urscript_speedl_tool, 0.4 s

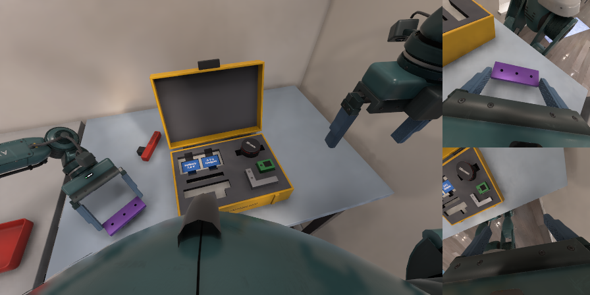R 246 233 216, 1 100 0, 100 -1 8, 110. L -257 466 183, 59 62 -52, -66 0 -75, 99. Base. Head -5 50. Camera 506, 0 77 64, 100 0 0

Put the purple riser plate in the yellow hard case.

speedl(in_tool([0.000, 0.000, 0.000, 0.00, 0.00, 0.00]), a=5) # right
rq_move(0) # right
speedl(in_tool([0.118, -0.064, -0.042, -0.16, -0.54, 0.14]), a=5) # left
rq_move(51) # left
set_base([0.000, 0.000, 0.000])
set_head([0.00, 0.00])
